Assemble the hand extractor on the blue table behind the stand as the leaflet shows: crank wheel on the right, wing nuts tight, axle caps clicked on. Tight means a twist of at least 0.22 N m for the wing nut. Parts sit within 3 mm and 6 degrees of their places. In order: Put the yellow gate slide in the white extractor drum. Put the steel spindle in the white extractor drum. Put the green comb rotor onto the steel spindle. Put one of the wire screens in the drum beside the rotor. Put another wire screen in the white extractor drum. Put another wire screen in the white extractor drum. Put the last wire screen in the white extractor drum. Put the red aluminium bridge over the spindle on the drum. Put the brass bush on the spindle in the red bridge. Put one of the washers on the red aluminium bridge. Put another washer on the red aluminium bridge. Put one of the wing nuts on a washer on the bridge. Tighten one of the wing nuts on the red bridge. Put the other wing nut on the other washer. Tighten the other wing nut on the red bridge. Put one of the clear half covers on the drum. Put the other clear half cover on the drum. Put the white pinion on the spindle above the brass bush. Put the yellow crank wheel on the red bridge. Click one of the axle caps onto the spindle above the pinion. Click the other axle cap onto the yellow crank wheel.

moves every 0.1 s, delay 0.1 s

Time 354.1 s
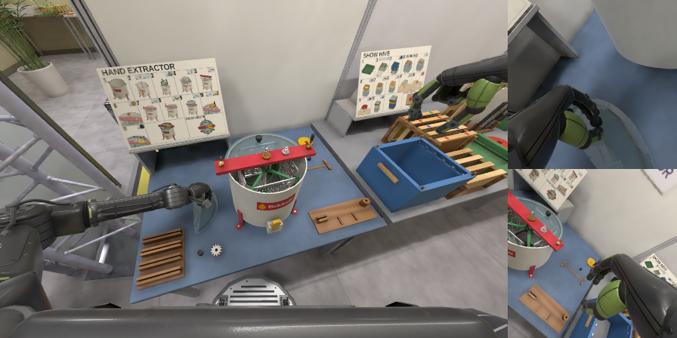C550 R590551325500600500456500590037t515521625i524573625m506572625r490540566l479539560e632546250 L447667343500600500472500404018t516472624i524439626m506439625r490460566l478461560e386582280

Lt499501501i500501500m500505500
Lt500499500i500502500m500501500
Lt500491497i499505498m500503498r500500499l501499499
Lt501484495i499508497m500505497r500500497l501500497
Lm500506497l501500497
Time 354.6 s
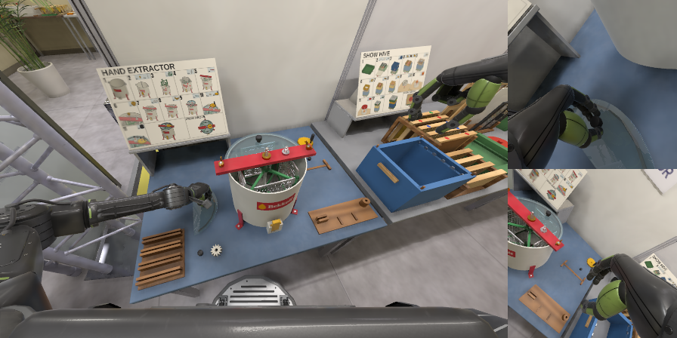C550 R590551325500600500456500590037t515521625i524573625m506572625r490540566l479539560e632546250 L447668343500600500472500404014t515471624i524441625m506442625r490460565l479461559e386582280

Lt501485496i499508498r500500497l501500497
Lm499507497r500500497l501499497
Lr500500497
Lt501485495i498508497r500500497l500500498
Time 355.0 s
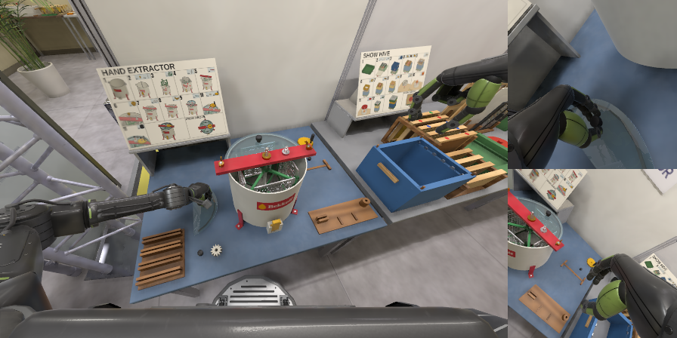C550 R590551325500600500456500590037t515521625i524573625m506572625r490540566l479539560e632546250 L447667343500600500472500404013t515470624i524441626m506442625r490460561l479460555e386582280

Lt502484495r500500497l500500498
Li498509497l500500498
L499499500r500499498l500499498
Lt502483495
L499499500l500499499
